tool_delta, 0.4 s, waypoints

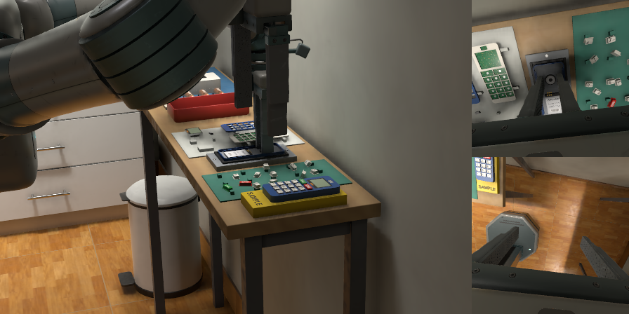R 22 301 1015, 0 100 0, 30 0 -95, 128. L 42 529 1540, 1 100 0, 28 0 -96, 27. Camera 555, -1 34 94, 100 3 0

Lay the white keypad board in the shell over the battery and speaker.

R500500500500500500500 L504486489
